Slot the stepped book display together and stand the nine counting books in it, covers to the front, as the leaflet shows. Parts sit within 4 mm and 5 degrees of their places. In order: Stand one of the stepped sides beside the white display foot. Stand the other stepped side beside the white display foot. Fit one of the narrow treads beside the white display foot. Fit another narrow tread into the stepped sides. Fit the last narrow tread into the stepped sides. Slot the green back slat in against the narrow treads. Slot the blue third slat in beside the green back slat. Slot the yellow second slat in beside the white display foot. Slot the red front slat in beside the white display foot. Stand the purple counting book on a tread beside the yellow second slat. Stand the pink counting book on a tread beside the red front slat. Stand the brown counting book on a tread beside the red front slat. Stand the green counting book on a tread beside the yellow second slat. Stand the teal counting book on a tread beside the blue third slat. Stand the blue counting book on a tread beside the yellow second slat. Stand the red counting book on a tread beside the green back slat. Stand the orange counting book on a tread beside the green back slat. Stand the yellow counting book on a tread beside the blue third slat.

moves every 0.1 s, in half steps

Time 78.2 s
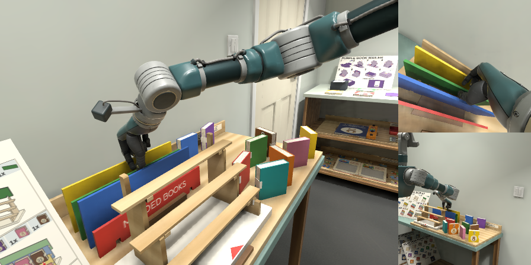C520 R457566367500600501429500571007t515531624i515562626m506544574r490540567l479539560e552506380

R499512497t500505500i501495500
R499508497t500505500i501494500
R501506496t500505500i501494500
R501504496t500504500i500494500
R501502498t500501499i500498499
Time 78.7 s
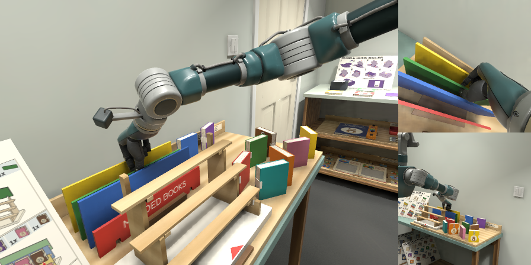C520 R457569367500600501429500571000t515537625i516555626m506544574r490540567l479539560e552506380

Rt501505498i501494497m500500499r500500499l500500499
Rt501510497i502490496m500500497r500500497l500500497
Rt501512496i502488496l501500497
Ri502489496m500500497r500500497
Rm500500497r500500497l501501498
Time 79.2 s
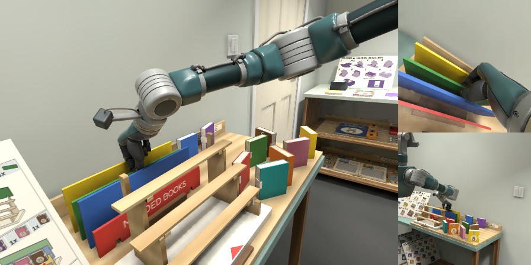C520 R457569367500600501429500571000t515538624i516554626m506544571r490540564l479539557e552506380

Ri502488495m500500497l501500498
R501496498i502489496m500500497r500500497l500500498
R501478496m500500497r500500497l500500498
R501452496
R501420496m500500497r500501497l500501498
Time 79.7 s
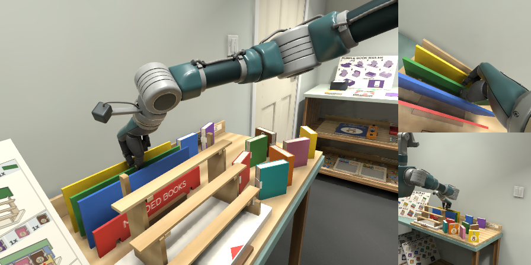C520 R457564367500600501429500571000t515538624i517554626m506544567r491540559l479540554e552504381

R505398493e499454519
R513388490499498502500m500500497l500501498e501446524
R523390481m500501498r499501498e506450524
R539404472502500501500e511464522
R553420459504500501500e513470520
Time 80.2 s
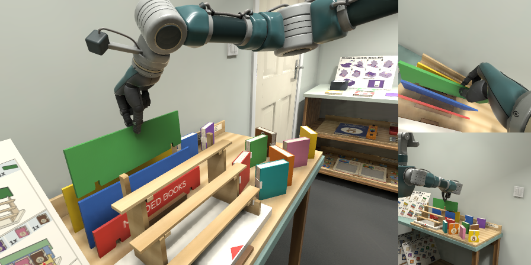C520 R462538364499600501429498570000t515538624i517554626m506545563r490541556l478541551e554493387

R566428447503500503500e514474519
R574430437t502511497m500500499r500502499l500501499e511474515
R579438432502500501500
R577450430504500501500
R567478434504500501500e494492498
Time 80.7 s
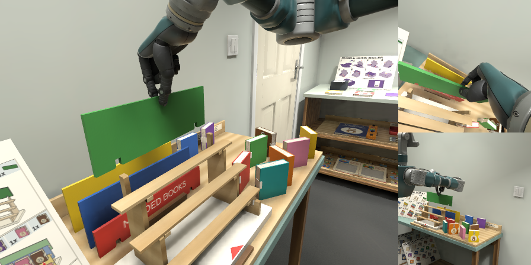C520 R481521349495600504429494570000t515538624i517554626m506545562r490543555l478542551e557487391

R554506444502500501500e493482497
R534528462502500501500e497490501
R518538481
R507532492
R502518494
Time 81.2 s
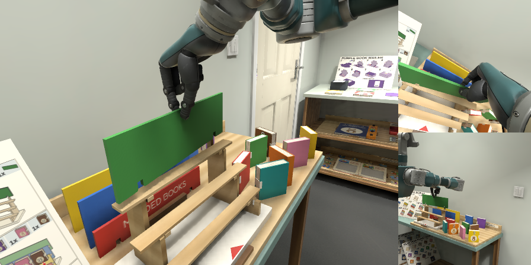C520 R489526341494600505429492570000t515538624i517554626m506545562r490543555l478542550e556487390

hold
hold
hold
Rt503510496
hold
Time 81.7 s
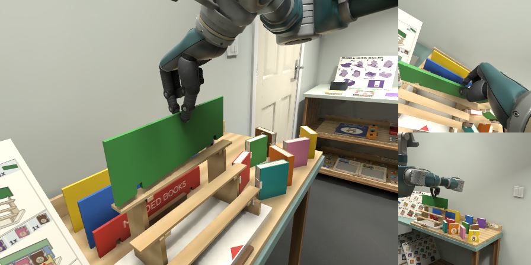C520 R489527341494600505429492570000t515538624i517554626m506545562r490543555l478542550e556488390

hold
R498500499498510499500e493484497
R498500499499520497500e482472491
hold
R501498496501506498500
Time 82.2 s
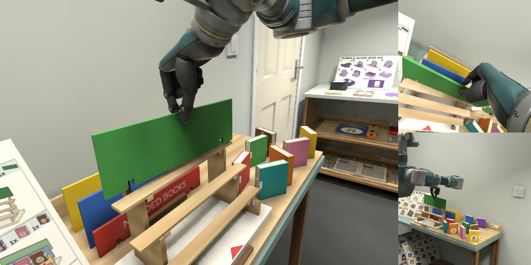C520 R489527341496600505435493576000t516538624i517554626m506545562r490543555l478542550e554484389

hold
R501498498
hold
hold
hold
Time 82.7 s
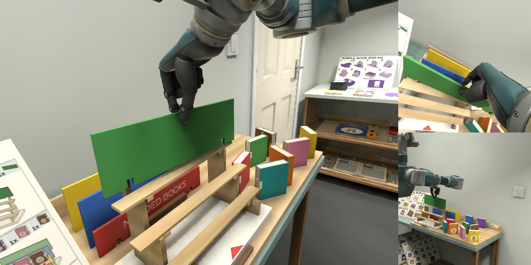C520 R489527341496600505436494576000t516538624i517554626m506545562r490543555l478542550e553484389

R501498496502494501500
R501498496504488501500
R501498496504486501500
R501498496504488501500
R500498496502492501500
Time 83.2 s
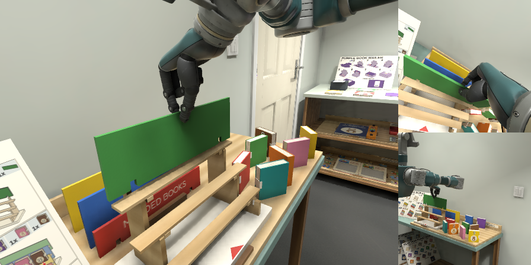C520 R489527341494600507429491570000t516538624i517554626m506545562r490543555l478542550e555483390

hold
hold
hold
hold
R500500500503500503500
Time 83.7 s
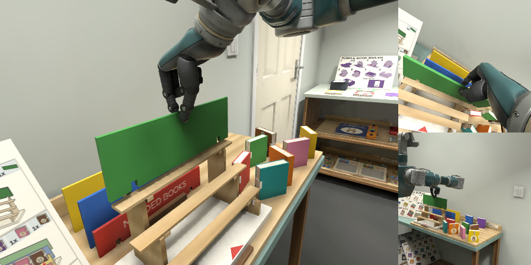C520 R489527341494600507428491569000t516538624i517554626m506545562r490543555l478542550e555483390

R497502501507500505500
R496504500508500507500
R493502502508500507500
R495504502506500507500
R497506501507500505500
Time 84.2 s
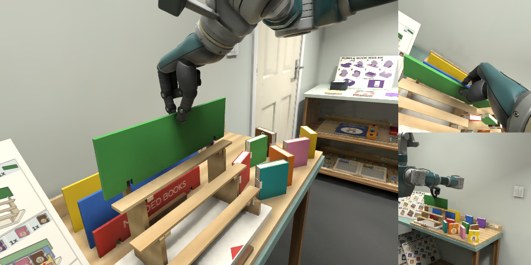C520 R487528343489599513429483569000t516538624i517554626m506545562r490543555l478542550e555484390

R498508499
R500510496501500503500
R500510496501500503500
R501510498
R501510498e500498500
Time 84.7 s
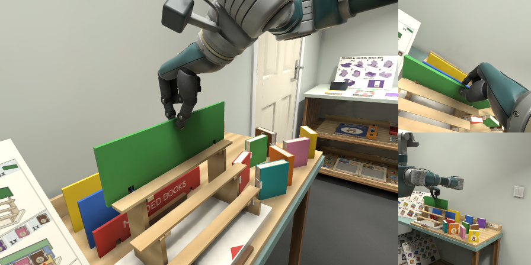C520 R487531343487598515429480568000t516538624i517554626m506545562r490543555l478542550e555485390

R499510497
R499508497
R499510497
R501510498499500497500
R501510498
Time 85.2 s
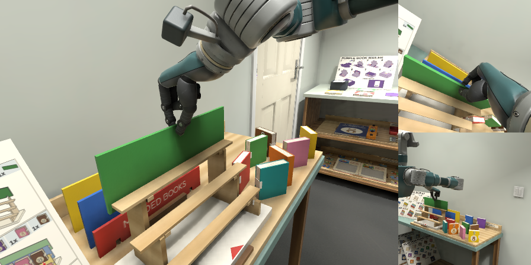C520 R487534343487598514429481568000t516538624i517554626m506545562r490543555l478542550e555486389

R499508497
R499510497498500499500
R499510497499500497500
R501510498499500497500
R501510498497500497500
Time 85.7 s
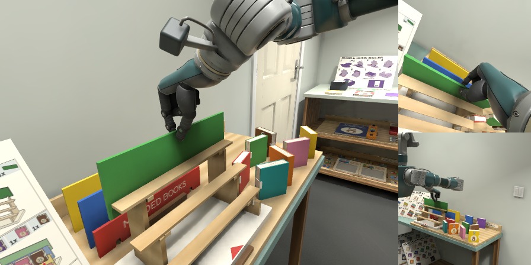C520 R486537343489599513429483568000t516538624i517554626m506545562r490543555l478542550e555487389

R499510497t501510497i501487495
R498508499499500497500
R499508497499500497500
R501506498
R501504496498500499500
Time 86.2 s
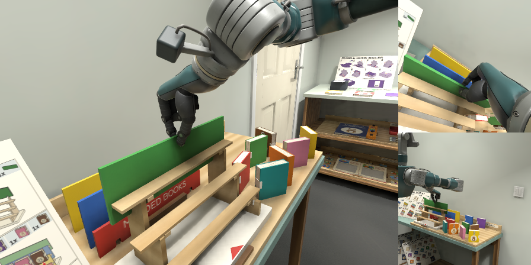C520 R486539343491599511429486569000t516538624i516554626m506545562r490543555l478542550e556489389

hold
R501498498502500501500
R501498498502500501500
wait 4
R501500496t501506498i501493497
Rt500501500i500499500
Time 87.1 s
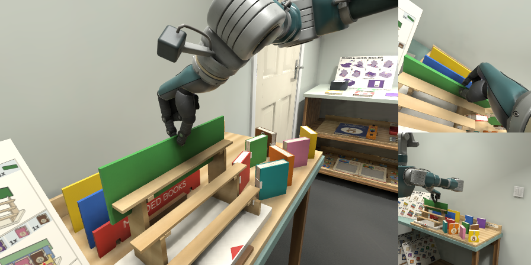C520 R486539343491599511429486569000t516538624i516554626m506545562r490543555l478542550e556489390

Rt500499500i500501500
Rt500498500i500501500
R500498496t500498500i500502500
R500496496t500497500
R501492498t500495500i499507500m500499503r500498502l500499502
